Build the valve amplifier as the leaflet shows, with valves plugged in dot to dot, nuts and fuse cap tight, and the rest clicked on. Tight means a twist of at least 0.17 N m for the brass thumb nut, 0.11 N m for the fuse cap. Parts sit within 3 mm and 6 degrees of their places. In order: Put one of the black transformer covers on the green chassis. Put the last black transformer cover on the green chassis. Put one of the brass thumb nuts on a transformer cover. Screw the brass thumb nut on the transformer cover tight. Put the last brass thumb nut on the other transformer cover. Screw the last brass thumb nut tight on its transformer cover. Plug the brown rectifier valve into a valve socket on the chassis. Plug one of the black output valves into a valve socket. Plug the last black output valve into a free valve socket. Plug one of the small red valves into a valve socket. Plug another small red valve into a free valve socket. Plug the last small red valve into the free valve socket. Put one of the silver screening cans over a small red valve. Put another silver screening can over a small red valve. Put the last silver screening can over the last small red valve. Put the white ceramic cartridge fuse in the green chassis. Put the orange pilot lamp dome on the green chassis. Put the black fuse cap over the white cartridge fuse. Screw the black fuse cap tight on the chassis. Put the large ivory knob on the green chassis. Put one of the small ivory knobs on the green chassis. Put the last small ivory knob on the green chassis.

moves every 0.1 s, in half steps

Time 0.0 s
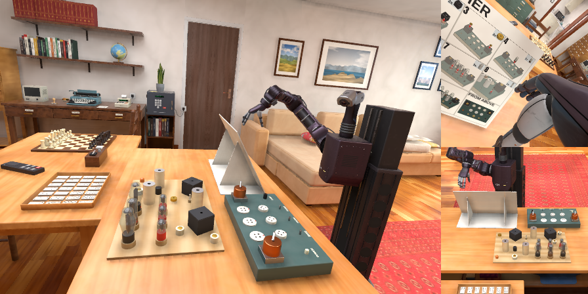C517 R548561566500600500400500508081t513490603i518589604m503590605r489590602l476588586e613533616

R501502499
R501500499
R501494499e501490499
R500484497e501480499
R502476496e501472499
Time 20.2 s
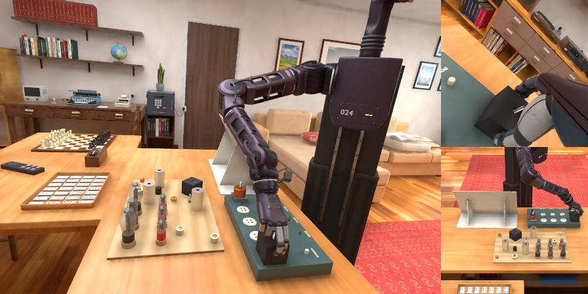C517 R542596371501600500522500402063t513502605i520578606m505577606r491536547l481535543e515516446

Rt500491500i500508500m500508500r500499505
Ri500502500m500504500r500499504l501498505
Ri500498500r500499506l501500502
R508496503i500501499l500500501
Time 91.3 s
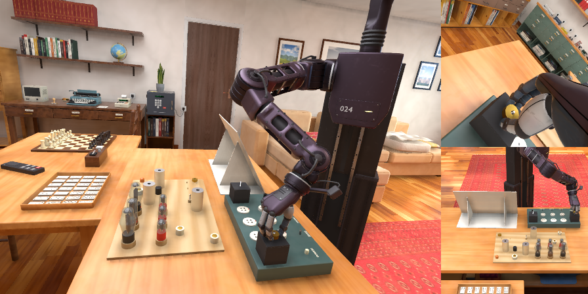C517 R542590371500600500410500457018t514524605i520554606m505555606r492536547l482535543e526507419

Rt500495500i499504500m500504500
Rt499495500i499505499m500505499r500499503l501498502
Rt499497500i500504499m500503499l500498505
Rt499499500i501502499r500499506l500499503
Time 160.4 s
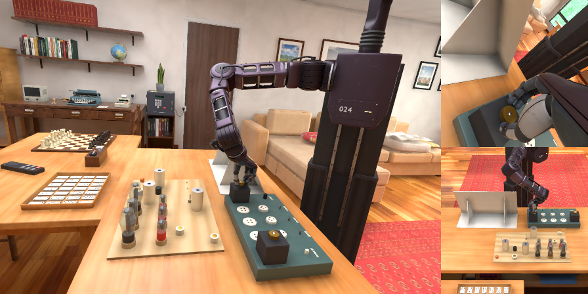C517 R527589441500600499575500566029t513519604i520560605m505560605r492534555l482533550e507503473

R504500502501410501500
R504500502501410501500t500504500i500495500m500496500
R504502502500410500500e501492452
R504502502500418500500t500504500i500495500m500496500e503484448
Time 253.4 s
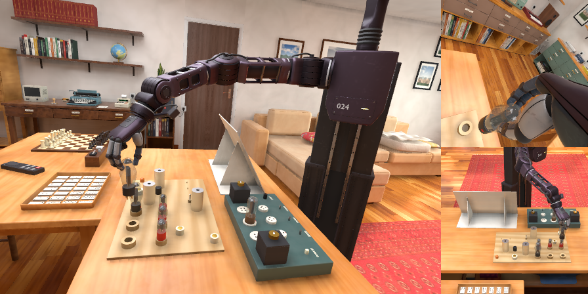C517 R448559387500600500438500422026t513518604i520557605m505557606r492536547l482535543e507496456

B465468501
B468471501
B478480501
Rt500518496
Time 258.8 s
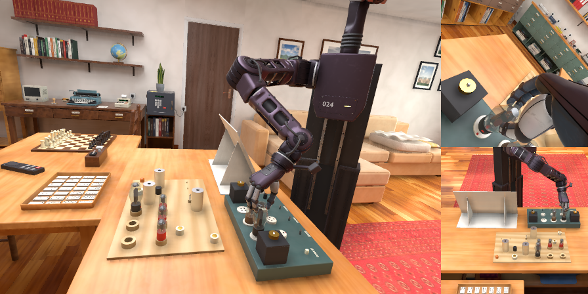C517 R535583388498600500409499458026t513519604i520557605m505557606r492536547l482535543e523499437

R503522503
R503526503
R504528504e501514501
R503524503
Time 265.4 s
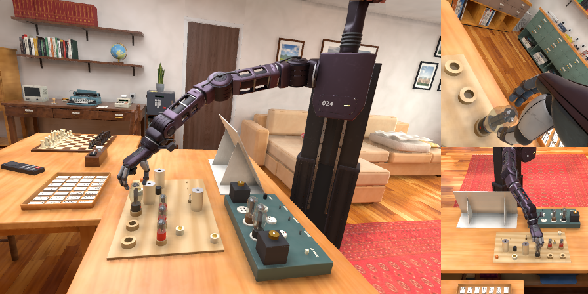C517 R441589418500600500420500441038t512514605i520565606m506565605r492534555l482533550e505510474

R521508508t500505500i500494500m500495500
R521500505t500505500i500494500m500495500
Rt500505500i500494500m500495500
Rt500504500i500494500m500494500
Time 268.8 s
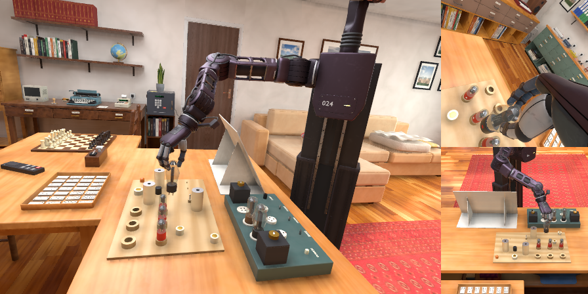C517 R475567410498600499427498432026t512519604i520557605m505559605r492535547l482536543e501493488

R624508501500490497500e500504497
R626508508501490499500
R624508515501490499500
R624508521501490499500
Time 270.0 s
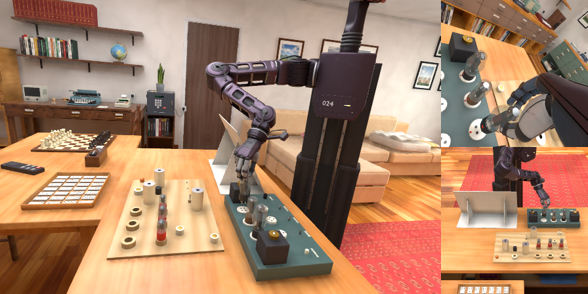C517 R528576422500600499439500421026t512519604i520557605m505559605r492535547l482536543e502502484

hold
R507506502
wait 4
R503504500
hold
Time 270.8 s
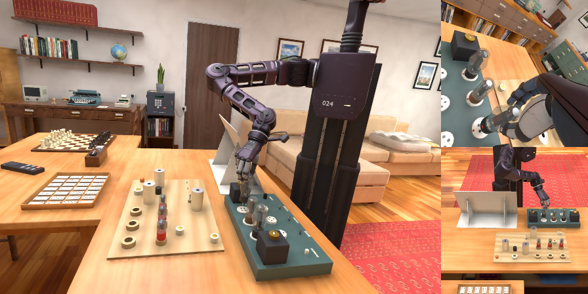C517 R529577422500600499439500421026t512519604i520557605m505559605r492535547l482536543e502503483

hold
hold
R504506502
R504512502499498499500
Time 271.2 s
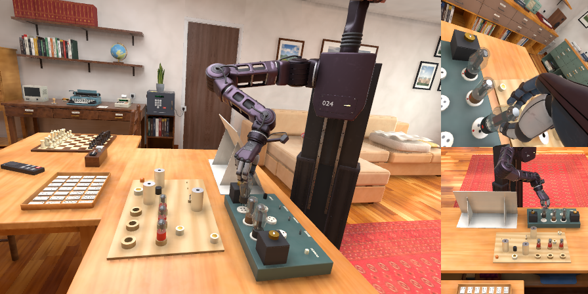C517 R529578422500600500439500421026t512519604i520557605m505559605r492535547l482536543e502503483

R504516502
R503516500
R504514502
R504512502
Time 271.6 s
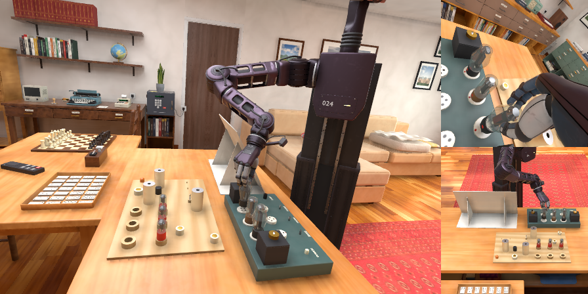C517 R528581422501600499439500421026t512519604i520557605m505559605r492535547l482536543e502505483

R504512502
R504514502
hold
hold
hold
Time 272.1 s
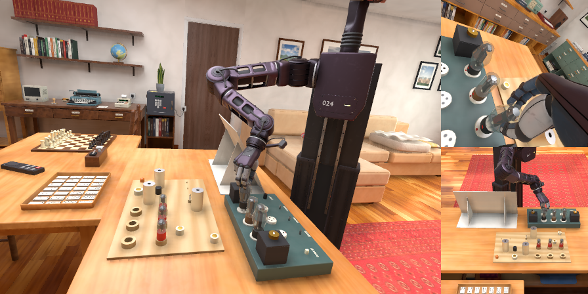C517 R528582422501600499439499421026t512519604i520557605m505559605r492535547l482536543e502506483

R504510502t504527490i498486496m500487495
R504516502t505532487i498484495m500485494r499501500
R504520502i498483495
R506522500m499484494
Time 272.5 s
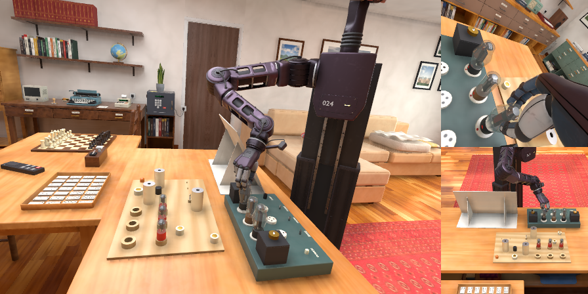C517 R528584422501600498439499421026t513520604i520558605m506559605r491536547l482536543e502507483

R506526503e502502496
R504528504
hold
R503520503
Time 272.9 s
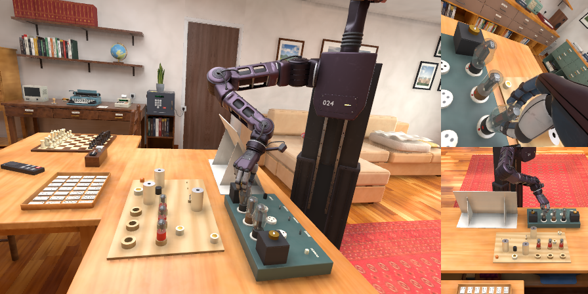C517 R529585421500600498439499420026t512520604i520557605m505559605r491536547l481536543e503507482

hold
hold
R503506503
R504494504
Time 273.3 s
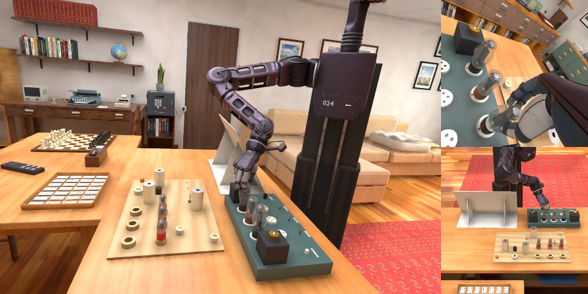C517 R529585422501600498439499420026t512520604i520557605m505559605r491536547l481536543e503507482

R504494502
hold
hold
Rt502525492i498488496m500488495
Rt501508499i499496499m500496499
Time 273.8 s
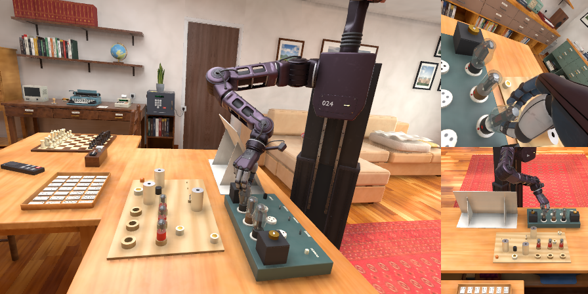C517 R528585422501600499439500421026t512519604i520557606m505558606r491536547l481536543e503507482

R504500502t500499500i500501500m500501500
Rt500497500i500503500m500503500
R506500503t500496500i500505500m500505500
Rt500491499i500510499m500509499r500498502l501498502
Rt500494500i500507500m500506500r500499502l501497503
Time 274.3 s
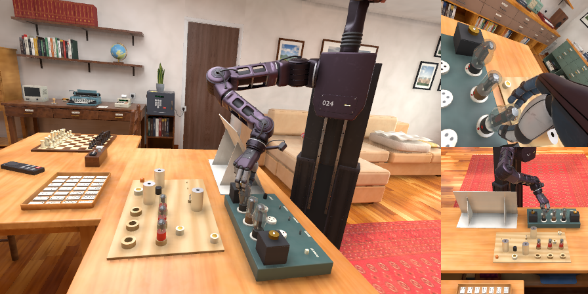C517 R529584422501600499439499421038t512514604i520564606m505564605r491536548l482535543e503506482

Rr500499505l500499503
Rt501500500l500499502
R491502505500502500500i500499500
R467504512t500501500r500500502l500500501
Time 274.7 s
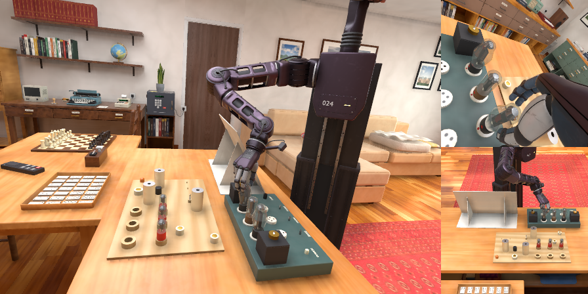C517 R528584422501600499439500421044t513511604i520567606m505568606r491535552l482533546e502506483

R434504518500504500500l500500501
R410504521500510500500r500500502l501500501
R395504517501514501500t500503500i500498499m500498499r500499502l501500503e496472548
R388504507501516501500t501514498i499493499m500493498r500499500l501500501
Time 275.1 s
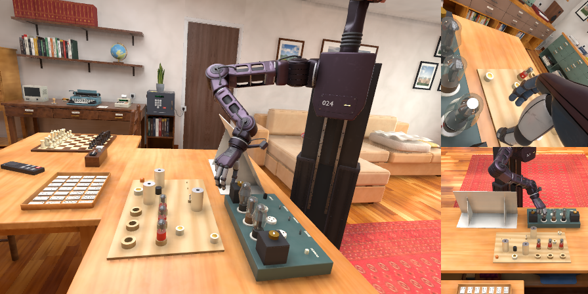C517 R511585425501600499434500425042t512512604i520566605m505567605r491534555l482533548e501503493

R388504493501514501500t500505500i500498500m500497500r500500501l500500502
R390504477501514501500t501515497i499492499m500492498r500500499l500500499
R395502462500514503500t500496501i500501500m500500501r500500501l500500501
R404504448500516503500
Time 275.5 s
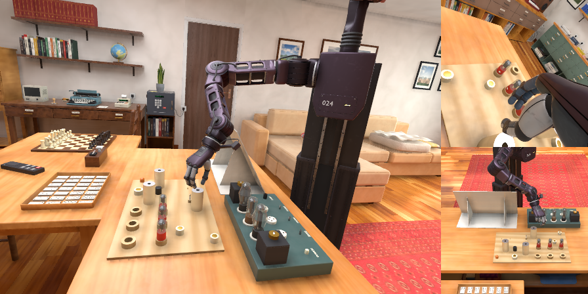C517 R488586421501600500427500431023t513524603i519560605m505560604r491534555l482533549e501500492

R413506439501516501500
R428508436501514501500
R448510442500510500500
R466514455499508501500
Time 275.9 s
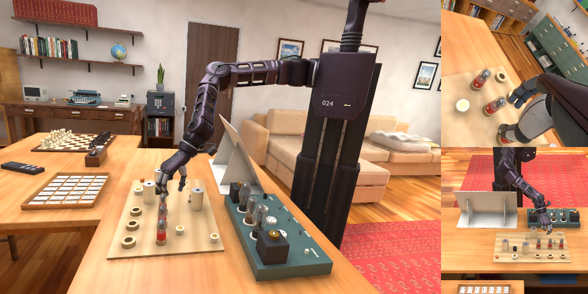C517 R471587409501600501421501439034t513516604i520563605m505563605r491534556l482533550e502502478

R480514470
R491512481501502501500
R499508490
hold
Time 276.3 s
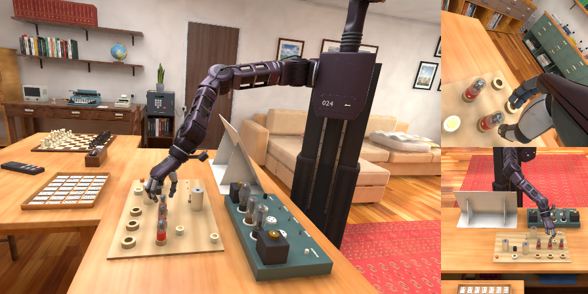C517 R466589403501600500420501440034t513516604i520563605m505563605r491534556l482533550e505505470

hold
hold
R511516509500502500500
R513532507
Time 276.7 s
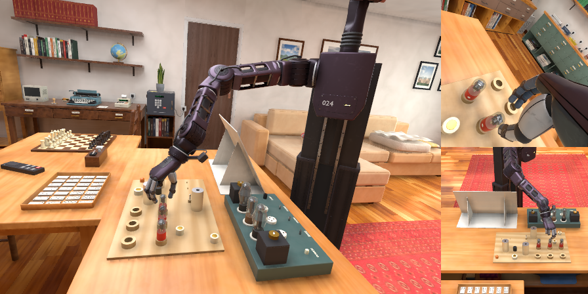C517 R466590403500600500420501440034t513516604i520563605m505563605r491534556l482533550e505505470

R513546507
R513550507t500505500i500496500m500495500
R511540509
R511522509t500505500m500495500
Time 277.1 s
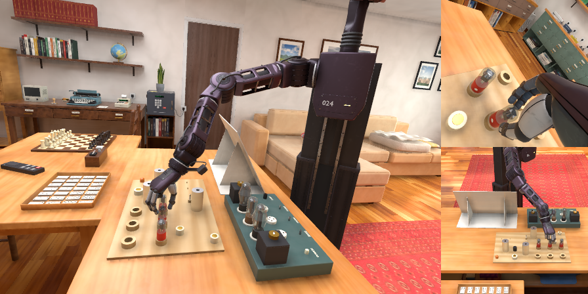C517 R466599403501600500419501441028t513520604i520560605m505559605r491534556l482533550e507512467

R513508507t500504500i500496500m500495500
Rt500504500m500495500
Rt500504500i500496501m500495500
Rt499499500i500497501m500499500
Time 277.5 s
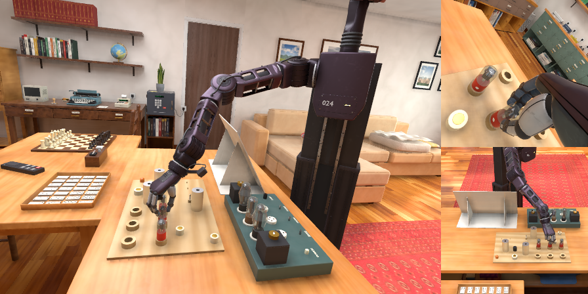C517 R466601403500600500419500441020t513523605i520557605m505555606r491534556l482533550e508513467

Ri500495500m500500499
Ri500493499
Rt500504499i500498499m500497499
Rt501512498i499497499m500495499r500500498l500500499
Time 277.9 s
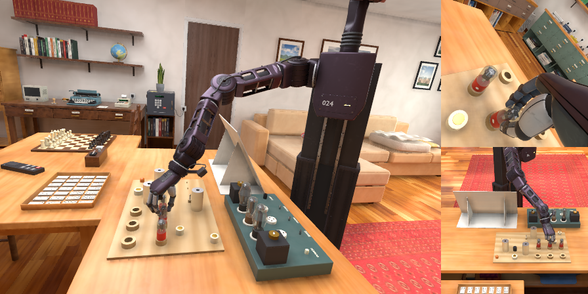C517 R466601403500600500419500441020t512521605i520552606m505554605r491534556l482533550e508513467

Rt502518495i499494498m500493498l501500498
Rt502514496r500500497
Rl501500498
Rt501512497r500500498l501500498
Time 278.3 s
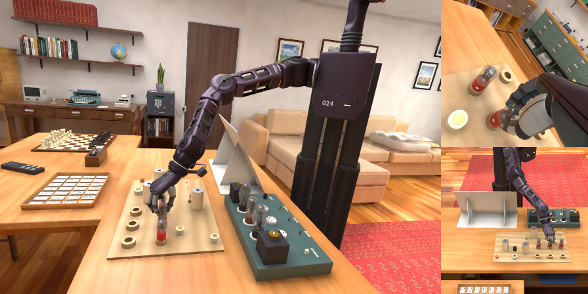C517 R466601403500600500419500441017t513524604i520553606m505553605r492534552l483533547e508513467

Rr500500498l500500498
R511498509
Rr500500498l500500498
hold
Rr500500498l500501498
hold
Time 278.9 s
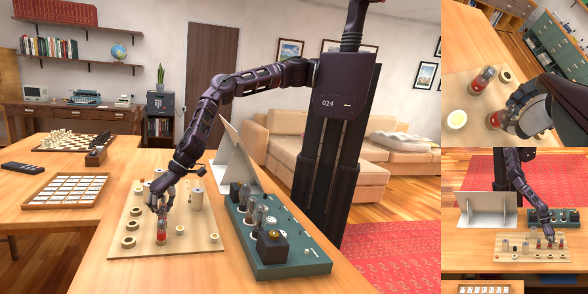C517 R466600403500600500419500441017t513524605i520553605m505553605r492533549l482534544e507513467

hold
R513492507r500501499l500501499
R513482507
R513474507
R513468507
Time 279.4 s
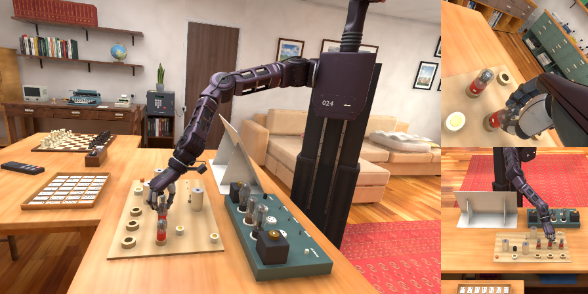C517 R466598403500600500419500441017t513524605i520553605m505553605r492534548l482535543e507511468

R511456509r500501499l500501500
R514442506501500501500e491466505
R523422501501496501500e490454512
R538410494500492500500t502513496m500493497r500501499e490448515
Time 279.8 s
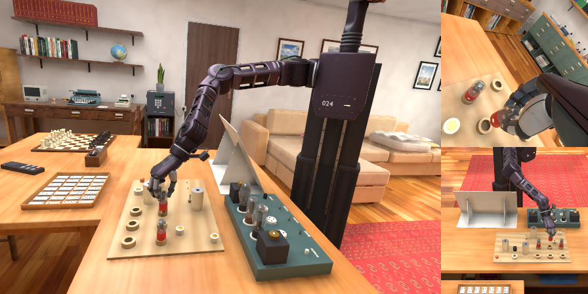C517 R467586402499600500420499440017t513524605i520553605m505553605r492535547l481535543e504503472

R567422486500492500500t502515495i498492497m500492496
R594446483501492499500t502517494i498491497m500491496
R611464481501490499500t502518494
R618474485501490499500e503490483
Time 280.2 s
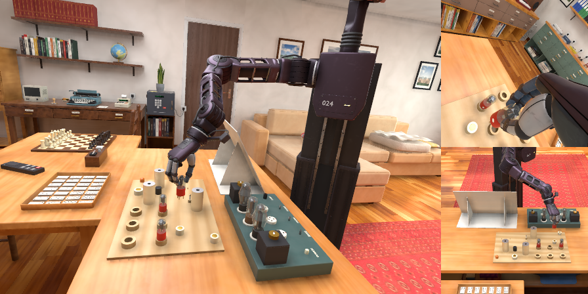C517 R483573399499600499424499435016t513524604i520553605m506552605r492536547l481536543e502496475

R619480495501490499500e503490483
R619480503500492500500
R617480516500492500500
R617478527501490499500
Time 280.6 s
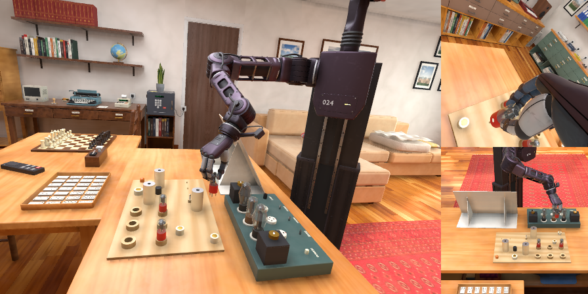C517 R505568399499600499428498431016t513524604i520553605m506552605r492536547l481536543e503494474

R612480540501490499500e499492501
R609478548501490499500
R604480558501490499500
R599480566501490499500
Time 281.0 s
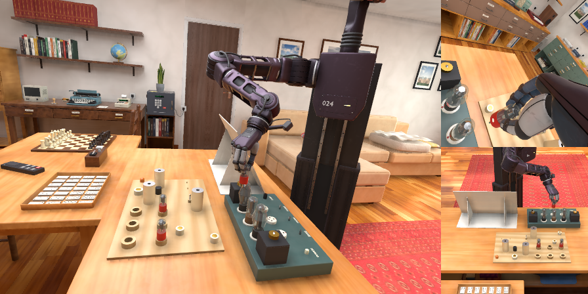C517 R526563408499600499433499426016t513524604i520553605m506552605r492536547l481536543e503493473

R594488573501490499500e498500510
R587500575501490499500
R572536564503490500500
R545572551503494503500e517484445
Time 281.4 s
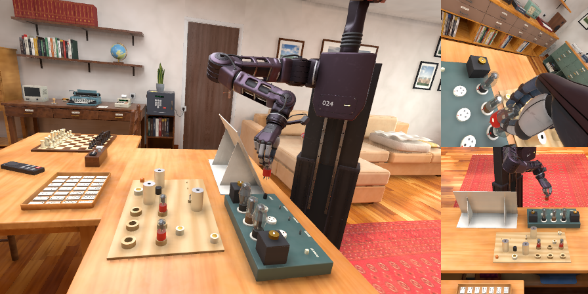C517 R543562420503600498439500421016t513524604i520553605m506552605r492536547l481536543e504494470

R513590532504498507500t501515496i499493498m499493497
R502588514503496506500t501517495i499492498m499492497e500546506
R501574507m499491496e489564541
R501554504499496501500i499491497e490550545
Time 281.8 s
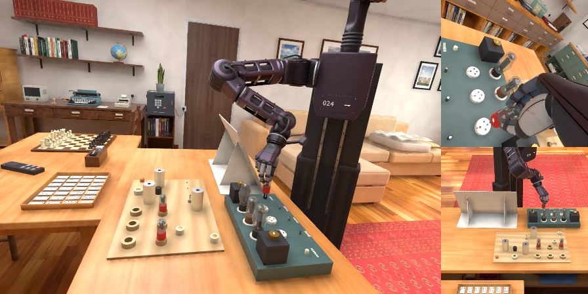C517 R546581426500600500442500419016t513524604i520553606m505552605r492536547l481536543e507503464

R503536503e492526535
R506526500t500514496i499492498m500492497e494514528
R507514499t500512496i499494498m500494497e492502524
R506508500e492496521
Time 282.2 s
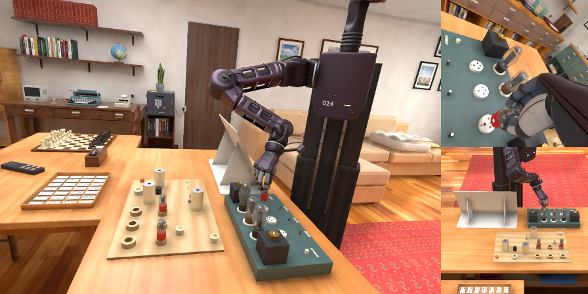C517 R545586426500600500443500418016t513524604i520553606m504552605r492536547l481536543e507509466

hold
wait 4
R506502500
hold
hold
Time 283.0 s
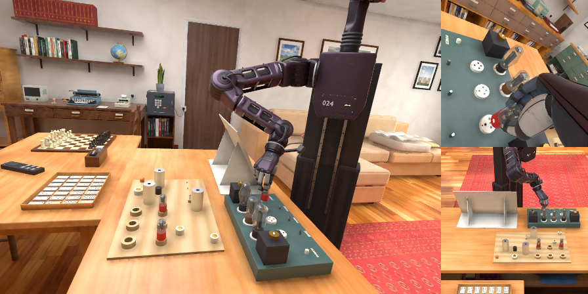C517 R545586426500600499443499418017t513523604i520553605m504552604r492536547l481536543e507509466

hold
R506506500501496499500
R504512499502494496500e489494529
R504514499502494496500e489500535
R504514502e493506531
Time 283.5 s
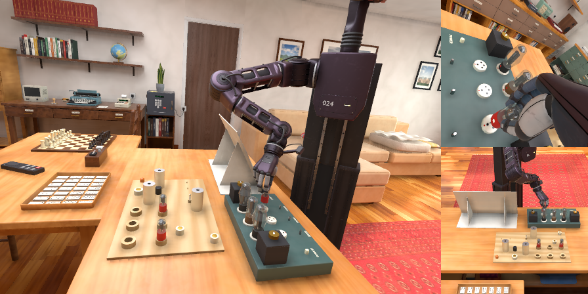C517 R546588425502600500445501416017t513523604i520553605m504552604r492536547l481536543e506510468

R504514502e494504525
R504514502e495506524
R504514502e497506523
R504514502e495506524
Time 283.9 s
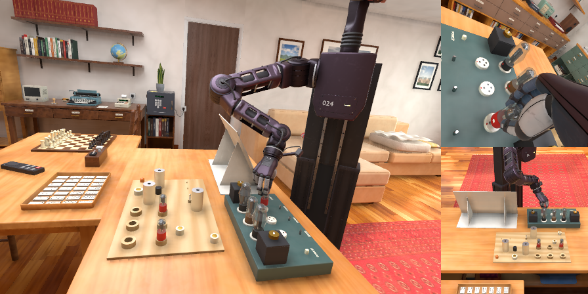C517 R546591425502600500446502416017t513523604i520553605m504552604r492536547l481536543e506513471

Re495498518
hold
Rt501515496
Rt501513497m501494498
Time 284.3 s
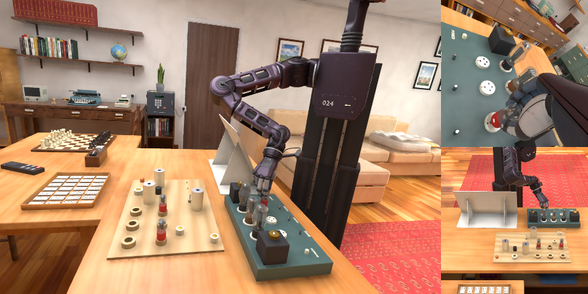C517 R545591425502600500446501416017t513523604i520553605m504552604r492536547l481536543e507514471

Rt501514496i498493498
R504506502t502523492i498489496m500489495r500500501
R504512502t503531487i497485495m499485493
R504518502t503531486i498485494
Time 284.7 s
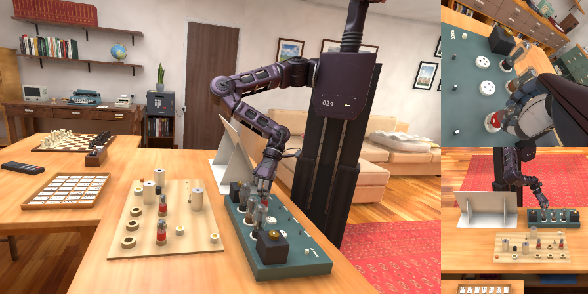C517 R545592425502600500446501416016t513524604i520553605m505552604r492536547l481536543e507515471

R504522502r499500499
R504522502i498484494
R504526502m500484492
R503526503
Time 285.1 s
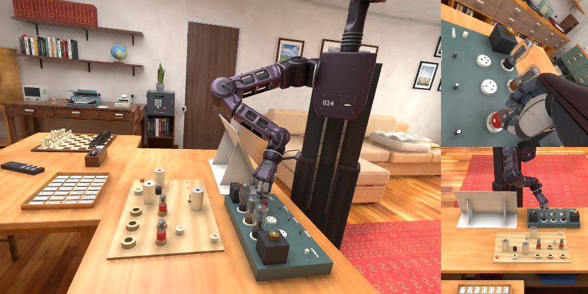C517 R546593425502600500446501416015t513525604i521552605m505553604r491536547l481536543e507516471

Rm499485493
R506518503
hold
hold
